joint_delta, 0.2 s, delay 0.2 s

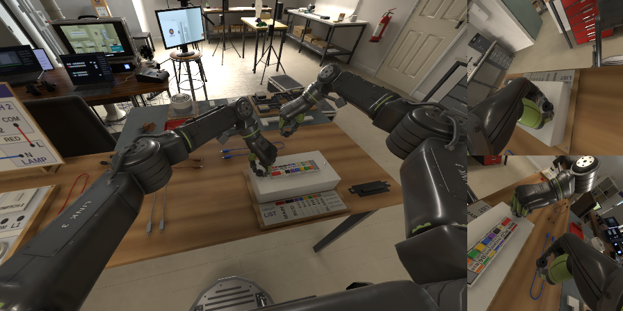R joints 91 43 -91 50 128 -85 -85, 572 -298 154, 1 1 -100, 0 100 1, 10, tips 15 29 124, 15 63 125, 7 45 63, -10 43 56, -22 42 51. L joints 80 -12 -82 44 113 -84 -84, 444 -162 99, 1 0 -100, 73 68 0, 9, tips 17 -30 124, 15 -64 126, 6 -45 62, -10 -43 56, -22 -41 51. Torso joints 443. Camera 104 -17 562, 68 -11 -73, -16 -99 0

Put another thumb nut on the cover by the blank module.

R503508488476481292214490t502524492i504477491r500500500l500500500 L501504500506500499504491t504478492i505527489m500500500r500500500l501501501
